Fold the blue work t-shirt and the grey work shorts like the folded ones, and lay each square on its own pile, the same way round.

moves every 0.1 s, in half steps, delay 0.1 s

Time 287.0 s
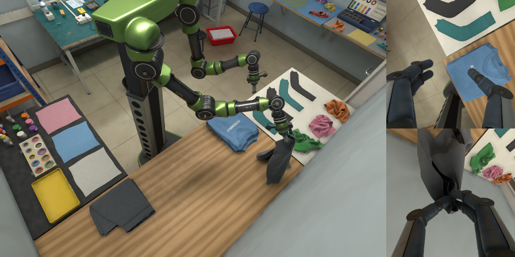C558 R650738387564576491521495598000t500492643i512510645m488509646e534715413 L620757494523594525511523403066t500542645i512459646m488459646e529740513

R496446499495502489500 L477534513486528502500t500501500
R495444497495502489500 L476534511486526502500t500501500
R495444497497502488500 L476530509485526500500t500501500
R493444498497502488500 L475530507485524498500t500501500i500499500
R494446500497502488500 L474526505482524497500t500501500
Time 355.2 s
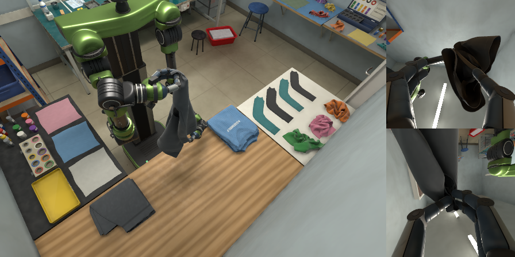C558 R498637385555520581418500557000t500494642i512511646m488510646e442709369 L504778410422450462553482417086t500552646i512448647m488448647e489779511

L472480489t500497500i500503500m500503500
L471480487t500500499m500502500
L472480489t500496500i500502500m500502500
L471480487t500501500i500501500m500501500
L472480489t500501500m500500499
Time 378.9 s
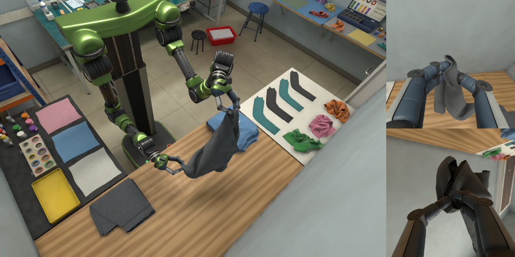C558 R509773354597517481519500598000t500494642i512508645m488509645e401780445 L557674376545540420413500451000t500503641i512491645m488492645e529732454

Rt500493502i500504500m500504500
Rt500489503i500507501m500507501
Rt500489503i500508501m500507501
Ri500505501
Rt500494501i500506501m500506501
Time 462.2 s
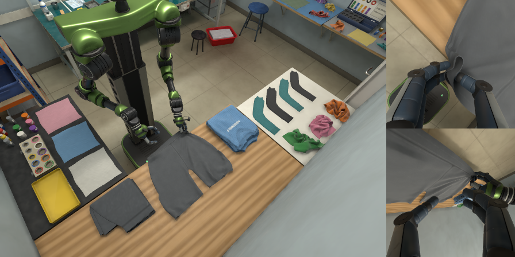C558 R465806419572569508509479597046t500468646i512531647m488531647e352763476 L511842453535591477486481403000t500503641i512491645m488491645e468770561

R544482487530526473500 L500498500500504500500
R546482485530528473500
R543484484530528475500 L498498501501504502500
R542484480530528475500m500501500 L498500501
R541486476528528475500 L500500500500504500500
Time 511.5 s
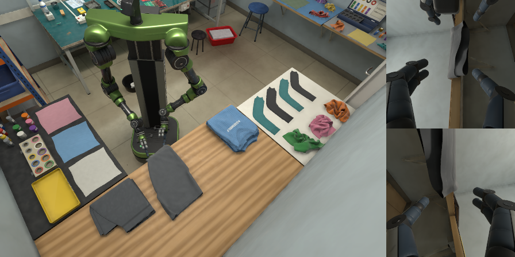C558 R444853414538486409490401511085t500448646i512550647m488550647e367807525 L471851439498482402517597482084t500551646i512450646m488450646e535798528

R509502487t500498500i500503500m500503500 L504502486501496502500t500503500i500497500m500497500
R509504487498502499500 L504502486
R509502487498502499500t500498500i500503500m500503500 L504502484t500502500i500497500m500498500
R509500487497502497500i500502500m500502500 L506500484500498500500i500498500
R509500487t500497500i500502500m500502500 L506500484t500502500i500498500m500498500
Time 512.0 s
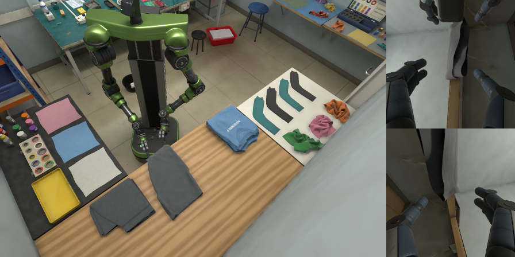C558 R446853411537484408489401513092t500445646i512554647m488554647e370808522 L472852435500482402516597482090t500555646i512446647m488447647e532799531

R510500485i500502500m500502500 L506498484498498501500
R512498484t500497500i500503500m500503500 L508498483t500502500m500498500
R513498482 L509498481i500499500
R512498484t500497500i500503500m500503500 L509498481t500502500i500498500m500498500
R513496482 L509498481
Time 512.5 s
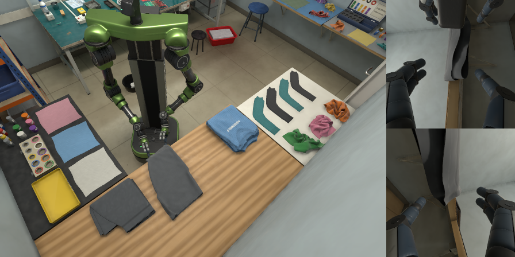C558 R448853408536483408488402513098t500442646i512557647m488557647e372809519 L474852431501481402516597481094t500557646i512445647m488445647e527800535

R513496482t500497500i500503500m500503500 L510498483i500498500m500498500
R513496482 L510498483
R514496484 L510498483t500501500
R514494484 L510498483i500499500
R515492485t500499500 L512496484t500500499i500501500m500501500
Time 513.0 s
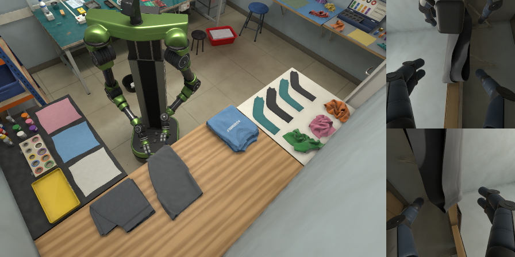C558 R451853404536483408488402513104t500439646i512560647m488560647e375809516 L476851427501481402516597481098t500558646i512443647m488443647e523800539

R513492486t500503500i500498500m500498500 L512494484i500501500m500501500
R513488486t500502500 L512490484i500500499m500501500
R511484488t500504500i500497500m500497500 L511486487t500499500i500501500
R508482491t500512501i500491501m500491501 L509484489t500495500i500504500m500504500
R503480497t500504500i500496500m500496500 L505482495i500505500m500505500
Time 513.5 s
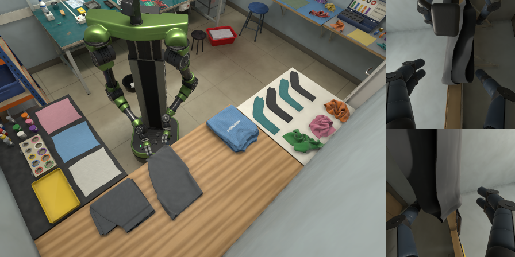C558 R454850401536483408488402513098t500442646i512558647m488558647e378810513 L478850424501481402516597481096t500557645i512444646m488444647e518801542

R499478502t500503499i500497499m500497499 L500480500i500503500m500502500
R494482508t500501499i500497499m500497499 L493482506t500488501i500509501m500509501
R491486511t500503500i500496500m500496500 L491488511t500494500i500506500m500505500
R489492513t500504500i500495500m500495500 L487494514t500496500i500505500m500504500
R485494515t500505500 L486496516t500497500i500504500m500504500
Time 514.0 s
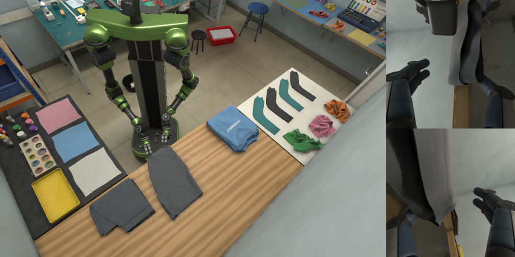C558 R453847401537484408488402513085t500449646i512551647m488550647e377810515 L478847424501481402516597482076t500547645i512453647m488452647e519800544

R485496515t500502500 L487496514i500505500m500504500
R487496514t500505500i500495500m500495500 L491494511t500495500i500505500m500504500
R492492509i500495500m500495500 L493490506t500495500i500505500m500504500
R494490508t500508500i500492500m500492500 L497488503t500495500i500505500m500508500
R495488505t500505500i500495500m500495500 L498486501t500495500i500505500m500505500
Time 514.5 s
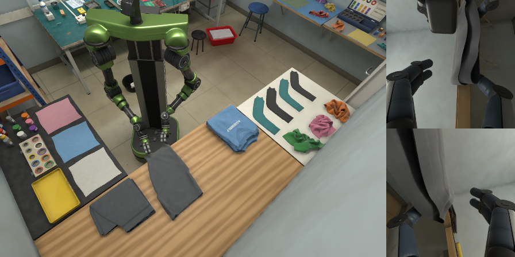C558 R451846404537483408488402513072t500455646i512544647m488544647e374809517 L476845426501481402516597482065t500541645i512459647m488457647e523799542

R497488503t500505500i500495500m500495500 L500488500t500495500i500505500m500505500
R499488502t500505500i500495500m500495500 L500488500t500495500i500505500m500505500
R498490501t500505500i500495500m500495500 L500492500t500495500i500505500m500505500
R499492502t500505500i500495500m500495500 L500492500i500504500m500505500
R498494501t500505500i500495500m500495500 Lt500494499i500504499m500504499
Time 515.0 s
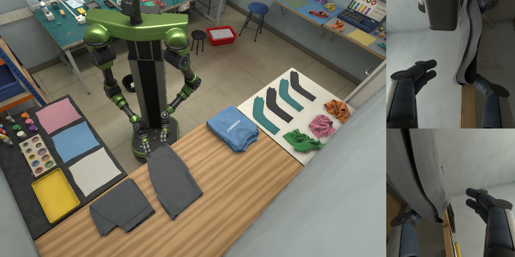C558 R450844405536483408488402513056t500463646i512536647m488536647e373809519 L476843426501481402516597482051t500534646i512466647m488465647e524799542

Rt500506499i500495500m500495500 L500496500t500499500i500502500m500502500
Rt500513497i500490498m500490498 Lm500501500
Rt500503500i500498500m500498500
Ri500500501m500499500 Lt500499500m500501500
R501498502t500495501i500503501m500503501 Lt500499500
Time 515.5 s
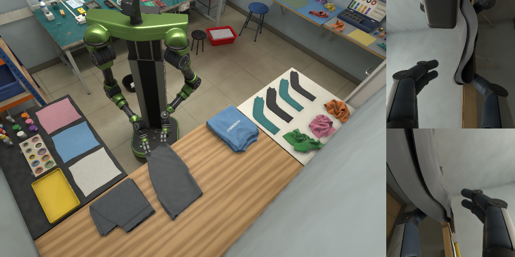C558 R450843405536483408488402513039t500472645i512529646m488529646e373809519 L476843426501481402516597482047t500533646i512469647m488468647e524799543

L500498500
hold
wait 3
R500500500t500501500i500498500m500499500 L501502502t500498500i500502500m500502500
R500504500t500506499i500495499m500495499 L501504502t500493499i500505499m500506499
R500506500t500505500i500495500m500496500 L500506500t500498500i500501500m500501500
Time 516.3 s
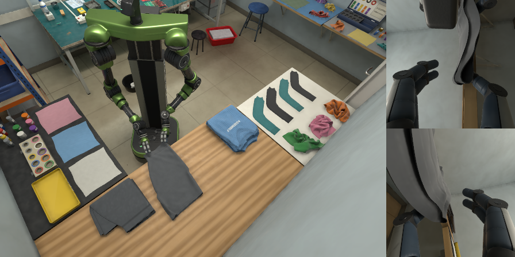C558 R450843405536483408488402513045t500468645i512530647m488530647e373809519 L476843426501481402516597482044t500531646i512470647m488470647e523799543

R500506500t500504500i500495500m500495500 L500506500t500491498i500507499m500507499
R500506500t500504500i500496500m500496500 L502506499t500497500i500503500m500503500
R500506500t500505499i500496499m500496499 L502506499t500496500i500504500m500504500
R500506500t500502500i500497500m500497500 L502506499t500498501i500504501m500504501
R500506500t500502500i500498500m500498500 L500506500t500496500
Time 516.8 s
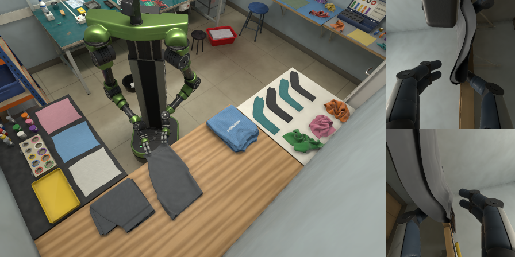C558 R451845404536483408488402513031t500476645i512523646m488523646e373809518 L476844426501481402516597481031t500524645i512475646m488476646e523799543

R500506500t500509497i500492498m500493498 L500506500t500496500i500505500m500505500
R500506500t500504500i500496500m500496500 L500506500t500496499i500503499
R500506500t500502501i500497501m500497501 L500506500t500489496i500509497m500509497
R500506500t500501502i500498501m500498501 L500506500t500496500i500505500m500505500
R500506500t500503501i500496501m500496501 L500506500m500504501
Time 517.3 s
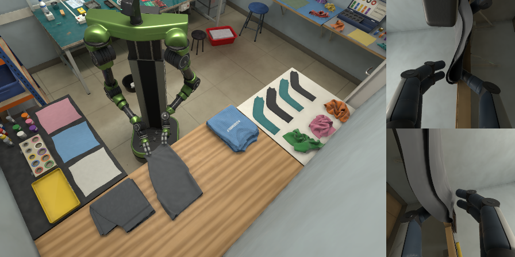C558 R451846404536483408488402513021t500480645i512518646m488519646e374809518 L477846426501481402516597481014t500516643i512483645m488484645e522799542

R500506500t500504500i500496500m500496500 L500506500t500500502i500502501
Ri500498499m500498499 L500504500t500495499i500504499m500504499
R500502500t500508497i500494498m500494498 Lt500485494i500511496m500512495
Rt500512495i500490497m500491497 Lt500483492i500514495m500514494
Rt500514494i500489496m500489496 Lt500486493m500512495
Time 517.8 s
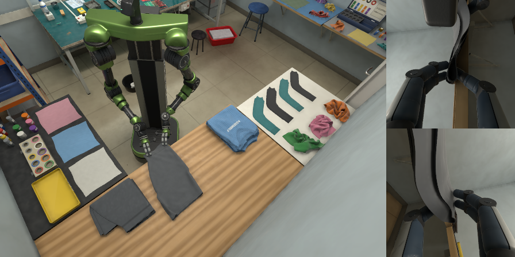C558 R451847404536483408488402513008t500487644i512512646m488512645e374809517 L477847425501481402516597481002t500510643i512490645m488490645e521800542

Rt500517492i500486494m500486494 L500500500t500487494
Rt500516492i500486494m500487494 Lt500485493i500512495m500512495
Rt500517492m500487495 Lt500483491i500514494m500514494
Rm500486494 Lt500482491
Rt500517491
Ri500486494
Li500514494
Lm500515494
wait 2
L500496500502500499500
R500494500 L500494500
R500488500502500501500 L500488500502500501500
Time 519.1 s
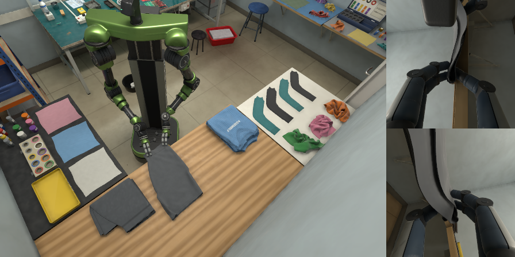C558 R451847404536483408488402513000t500491643i512508645m488509644e374809517 L477847425501481402516597482001t500510643i512491645m488491645e521800542

R502482499503502503500 L500482500503500503500
R501474498504502505500 L502474499505500505500
R503468497505500505500 L502466499506500507500
R505460495506500507500 L503458497509500508500
R507452494508500506500 L505452496509500508500
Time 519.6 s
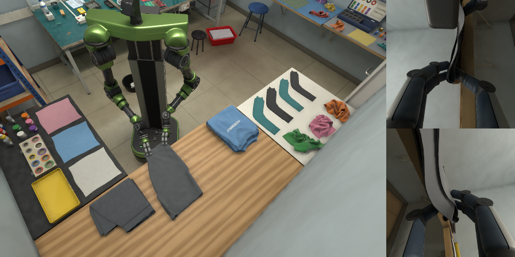C558 R451843403536486408491401511000t500491643i512508645m488509644e374809518 L477843425502484401514598485001t500510643i512491645m488491645e522798545

R510444491509500508500 L506446492511500509500
R511440488509500508500 L510442491512500511500
R515438485509500508500 L511438488512498511500
R514436484509500508500 L513436488512498511500
R516436483509500508500 L513436486512500511500
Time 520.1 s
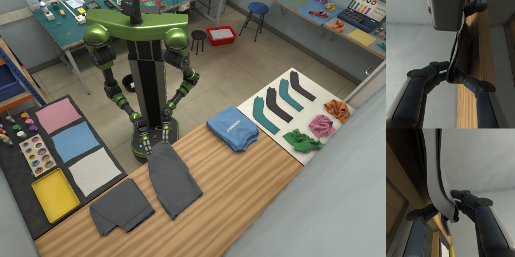C558 R453832401537494407496400505000t500491643i512508645m488509644e374809517 L479832423503493400506600493001t500510643i512491645m488492645e520796551

R517436480509500508500 L515438481512500511500
R521438477509500508500 L517438479512500511500
R522438475509500508500 L520438476511500509500
R523440471509500508500 L521438473511500509500
R524438468509500508500 L524440468512500511500m500514493
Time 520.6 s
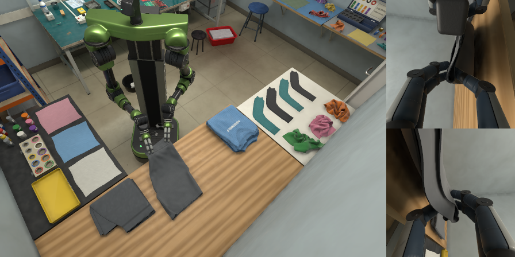C558 R457819397537503407502400498000t500491643i512508645m488509644e379810511 L482819419503502400498600502001t500510643i512491645m488492645e512796555

R526440466509500508500 L526440466512500511500
R527440463509500508500 L527442463512500511500
R528442461509500508500 L528442461511500509500
R530442458509500508500 L532444458512500511500
R531444456509500508500 L534444457511500509500
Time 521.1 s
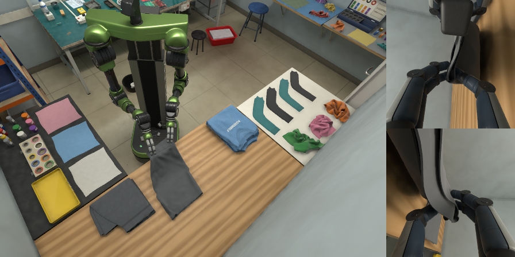C558 R463807389537511408508401492000t500491643i512508645m488509644e389810500 L488807411503511401491599511001t500510643i512491645m488492645e500801548

R531446456509500508500 L534448457512500511500
R530452458508500506500 L532452458509500510500
R529456463508500506500 L530458460509500508500
R526462468 L526464466508500506500
R523466473505500505500 L523468471508498506500i500514494
